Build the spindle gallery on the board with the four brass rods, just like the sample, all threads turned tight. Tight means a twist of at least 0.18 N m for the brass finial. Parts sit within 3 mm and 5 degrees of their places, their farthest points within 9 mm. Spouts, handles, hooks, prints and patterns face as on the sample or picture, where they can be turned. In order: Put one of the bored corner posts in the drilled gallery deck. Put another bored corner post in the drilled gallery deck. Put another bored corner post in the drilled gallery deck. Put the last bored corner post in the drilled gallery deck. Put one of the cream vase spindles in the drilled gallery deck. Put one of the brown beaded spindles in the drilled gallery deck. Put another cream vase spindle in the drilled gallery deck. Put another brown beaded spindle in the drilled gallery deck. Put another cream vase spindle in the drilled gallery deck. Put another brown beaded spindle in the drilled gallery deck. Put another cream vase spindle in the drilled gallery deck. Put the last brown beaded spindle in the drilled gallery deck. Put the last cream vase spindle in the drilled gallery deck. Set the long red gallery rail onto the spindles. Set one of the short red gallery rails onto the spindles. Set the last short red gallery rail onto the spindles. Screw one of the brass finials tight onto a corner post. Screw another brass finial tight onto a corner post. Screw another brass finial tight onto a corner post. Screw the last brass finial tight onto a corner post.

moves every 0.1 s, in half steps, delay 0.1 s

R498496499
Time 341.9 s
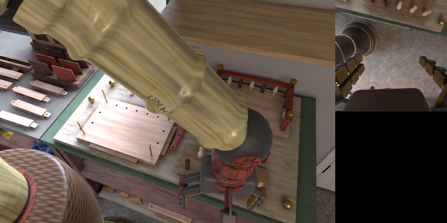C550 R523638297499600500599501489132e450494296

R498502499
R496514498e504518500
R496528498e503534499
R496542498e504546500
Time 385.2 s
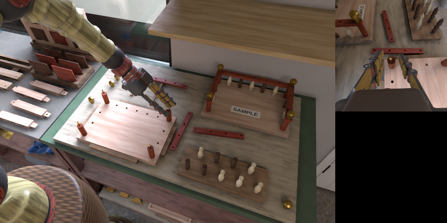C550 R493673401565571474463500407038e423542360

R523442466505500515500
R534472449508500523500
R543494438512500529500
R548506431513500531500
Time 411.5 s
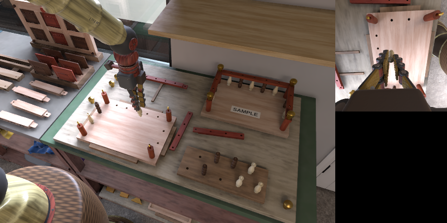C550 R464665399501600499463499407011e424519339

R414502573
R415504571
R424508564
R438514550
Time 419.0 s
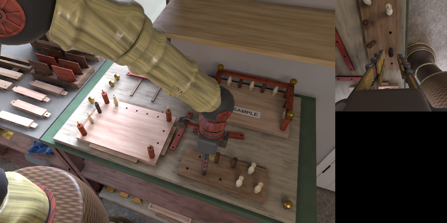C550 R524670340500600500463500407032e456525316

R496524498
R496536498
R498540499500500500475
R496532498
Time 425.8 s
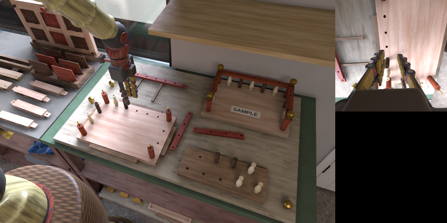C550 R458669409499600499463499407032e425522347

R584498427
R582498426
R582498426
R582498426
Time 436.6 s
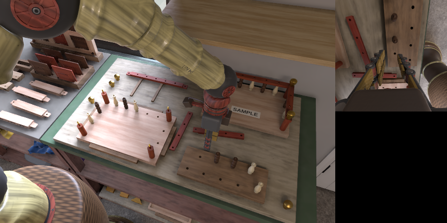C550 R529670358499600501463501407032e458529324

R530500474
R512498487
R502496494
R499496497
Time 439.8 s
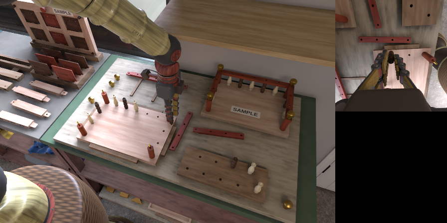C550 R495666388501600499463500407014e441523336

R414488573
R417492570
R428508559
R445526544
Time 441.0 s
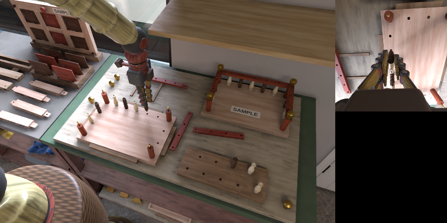C550 R471672409500600500463500407014e431526349

R496518498
R498514499
R499514497
R497518497
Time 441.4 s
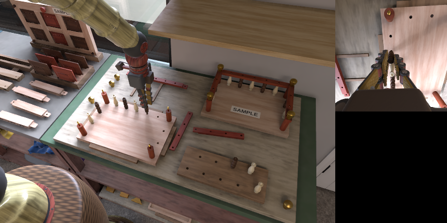C550 R471677409500600500463500407014e432528351

R495524496
R494530493
R494530493
R496524494
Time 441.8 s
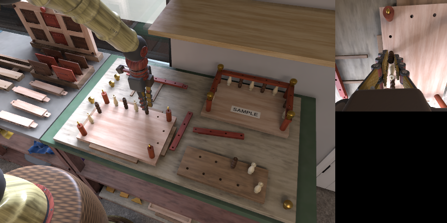C550 R471680409501600501463501407014e434530352

hold
hold
R497508497499500502518
R498500499
R498498499
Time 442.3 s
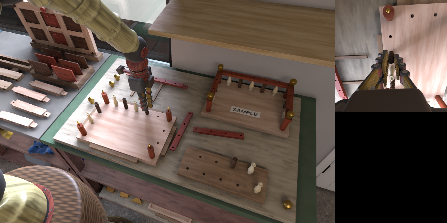C550 R471680409500600500463501407014e434531353

hold
hold
hold
hold
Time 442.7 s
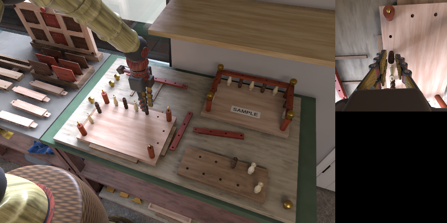C550 R471681409500600500463500407025e434531353

R497490497
R497472497
R502448496
R513428488
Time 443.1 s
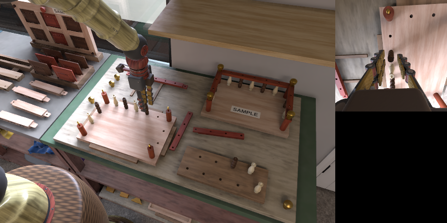C550 R471677409500600500463500407032e433530351

R528422475
R554442459
R576472442
R588496433
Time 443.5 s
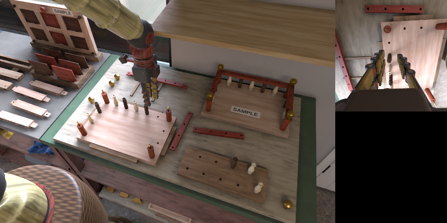C550 R479664402500600501463501407032e432523343

R593502432
R591504431
R589504431
R587504430
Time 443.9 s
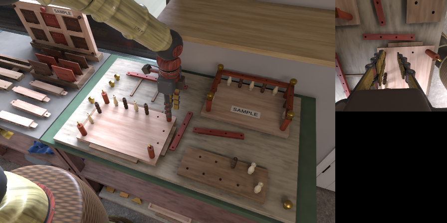C550 R497665390499600501463500407032e441524337

R589506431
R591506431
R591504431
R589504431
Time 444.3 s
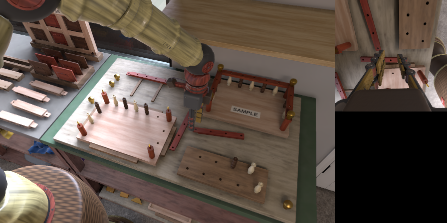C550 R519667374499600501463500407032e452527332

R589506431
R590504433
R588504433
R589504431
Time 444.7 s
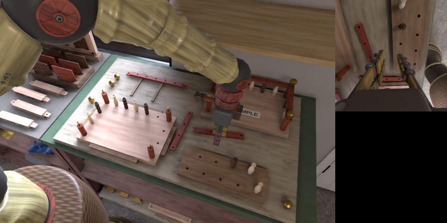C550 R539668359499600501463500407032e463533326

R589504431
R582504437
R571504443499500497500
R554500457
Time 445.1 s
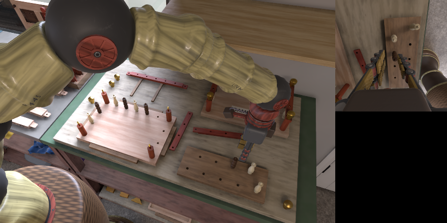C550 R558670345499600501463500407032e474540320

R533498472
R514496486
hold
R498496499
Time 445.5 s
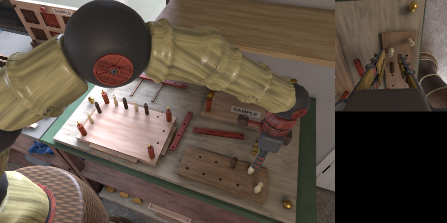C550 R564670340499600500463500407032e479544317

hold
R498500499
R498510499
R498522499
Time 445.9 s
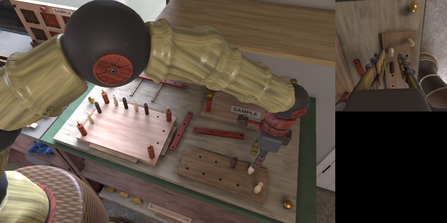C550 R564671340500600500463500407032e479544317

R498534499
R498538499498500499468
R496532498
R496518498501500498500
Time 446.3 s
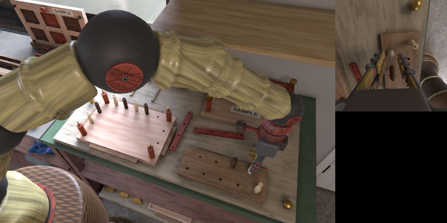C550 R565679340499600499463499407032e481548318

R496506498
hold
hold
hold
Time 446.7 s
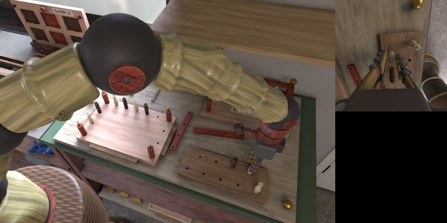C550 R564681340500600500463500407016e482549318

hold
R498492499
R496474498
R496452498
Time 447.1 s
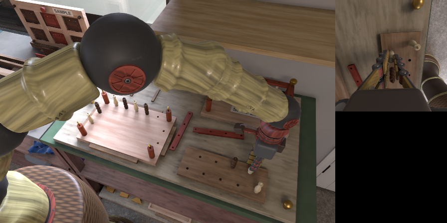C550 R564681340500600500463500407011e482549318

R487424505
R473410517
R453416535
R433436548
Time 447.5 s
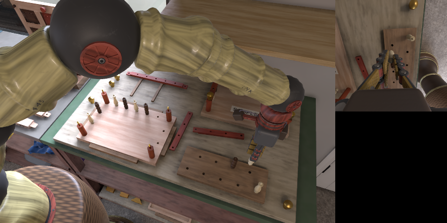C550 R561665343501600500463500407011e476541318

R420462558
R416478563
R415486565
R415486565
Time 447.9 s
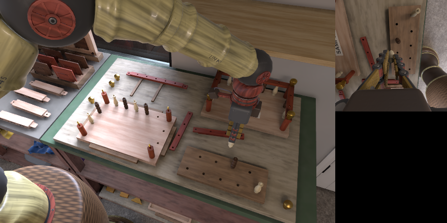C550 R546658355501600499463500407011e464531322

R413486564
R413486564
R413484564
R413484564
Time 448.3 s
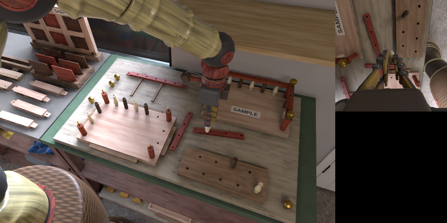C550 R526655371501600499463500407011e453525327

R413486564
R413486564
R413486564
R415486565
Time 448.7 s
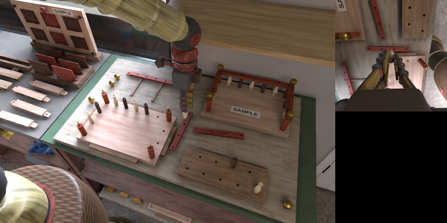C550 R507653385501600499463500407011e442521332

R416490563
R416498563
R425526556
R441554545
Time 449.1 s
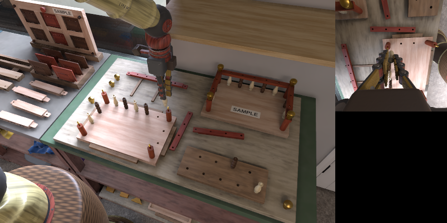C550 R489652399501600499463500407011e434519336

R463574526
R483578510
R493562501
R499538497
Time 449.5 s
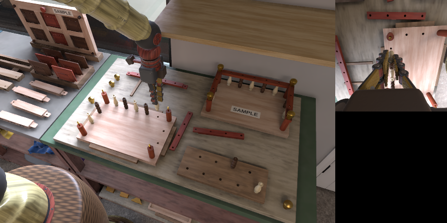C550 R483668404500600499463499407011e435525345

R499514497
hold
hold
hold
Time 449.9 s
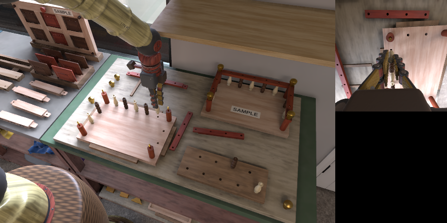C550 R483672404500600500463500407011e436527346

R496510498
R494520498503500499500
R494520498
R496514498
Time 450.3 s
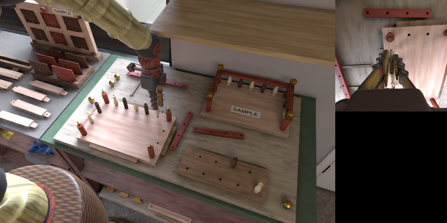C550 R482675404501600500463501407011e437529347

R499512497
R499516497
R497524497
R495530496
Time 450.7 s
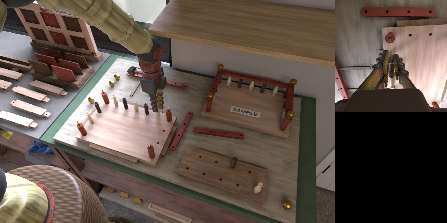C550 R482678404501600501463501407011e438530349

R494528493
hold
hold
R497508497497500501521
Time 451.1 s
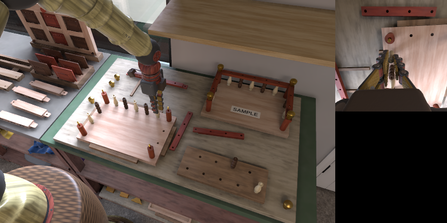C550 R482680404502600501463502407011e439532350

R498500499
R498498499500500500500
hold
hold
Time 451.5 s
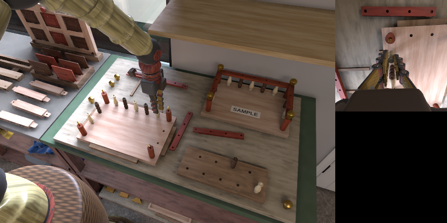C550 R482680405501600501463501407015e439532350

hold
hold
R499492497
R499474497
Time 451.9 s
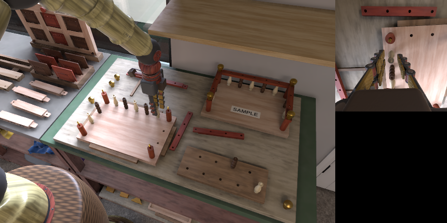C550 R482680405501600501463501407032e439532350

R500450496
R512430487
R526424474
R549444455
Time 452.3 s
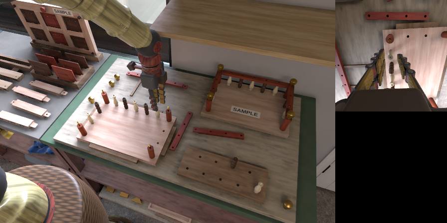C550 R483671404502600501463501407032e436527345

R569474438
R581498429
R584506427
R582506426498500499500
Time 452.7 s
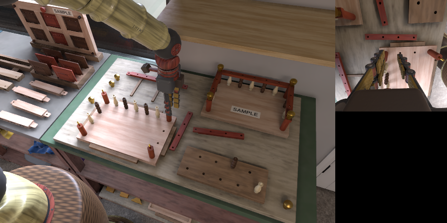C550 R500665390501600501463502407032e441524338

R581506425
R581506425
R582506426498500499500
R582508426
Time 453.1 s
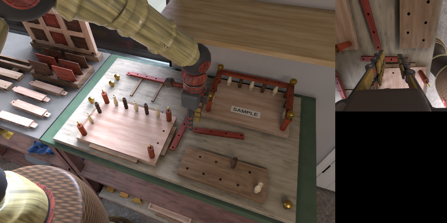C550 R518667374500600501463501407032e450527332

R582508426
R582506426
R581504425
R575504429
